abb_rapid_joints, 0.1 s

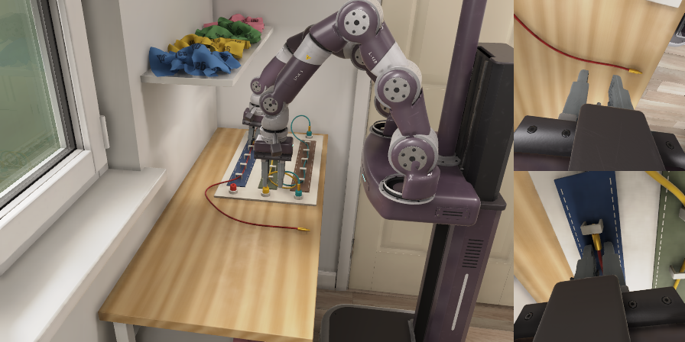R joints 21 37 31 71 4 34 67, 522 -355 26, 14 -1 -99, -99 2 -14, 14. L joints -11 20 4 120 0 35 -80, 392 126 129, 0 0 -100, -100 1 0, 30. Torso joints 650. Base. Camera 271 1200 713, 13 -88 -46, -99 -15 0
T_ROB_R: MoveAbsJ [20.8,36.7,31.1,70.8,4.3,34.0,67.0], vmax, fine, tool0;
T_ROB_R: g_MoveTo 13.7;
T_ROB_L: MoveAbsJ [-10.6,19.8,4.4,120.4,0.1,35.3,-80.0], vmax, fine, tool0;
T_ROB_L: g_MoveTo 29.6;
Set_torso [650.0];
Set_base [0.0,0.0,0.0];

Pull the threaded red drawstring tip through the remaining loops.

T_ROB_R: MoveAbsJ [19.1,36.1,31.6,71.7,4.1,33.3,68.9], vmax, fine, tool0;
T_ROB_L: MoveAbsJ [-10.6,19.8,4.4,120.4,0.1,35.2,-79.9], vmax, fine, tool0;
Set_base [-0.1,-0.1,0.0];
